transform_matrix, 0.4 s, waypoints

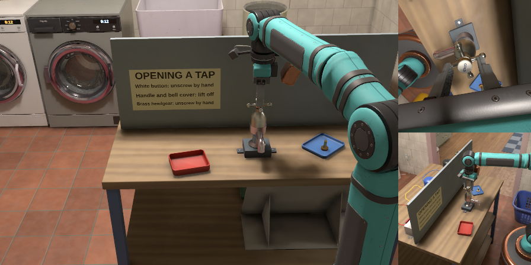R 595 -75 1042, 0 0 -100, 86 -52 0, 42. Camera -412 582 1646, 78 -35 -52, -42 -91 -2
matrix: 0.517 0.856 -0.001 0.595 0.856 -0.517 0.004 -0.075 0.003 -0.003 -1.000 1.042; gripper: 0.042

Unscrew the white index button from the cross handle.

matrix: 0.994 0.108 0.003 0.595 0.108 -0.994 0.000 -0.075 0.003 0.001 -1.000 1.042
